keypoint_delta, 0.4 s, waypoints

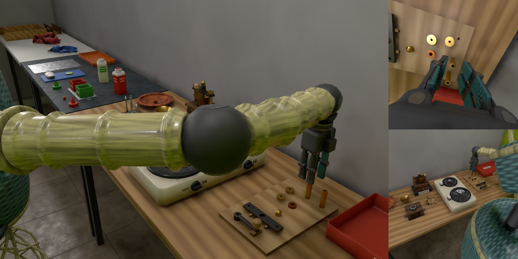R 343 563 850, 0 100 1, 83 0 56, 34. Base. Camera 667, 0 44 90, 100 1 0

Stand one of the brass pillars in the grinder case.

R498544501500499500500499500 B500500500
